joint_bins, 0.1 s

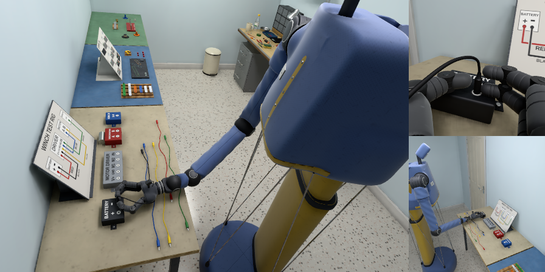R joints 8 13 -58 85 24 3 104, 719 188 63, 85 53 -2, 53 -85 5, 14, tips 0 -19 158, 15 18 160, -15 17 160. Torso joints 931. Base. Camera 407 807 1017, -1 -77 -64, -99 -9 13

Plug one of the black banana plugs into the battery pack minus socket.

126 131 128 134 128 126 127 41 128 126 127 128 130 128 128 132 128 128 128 128 128
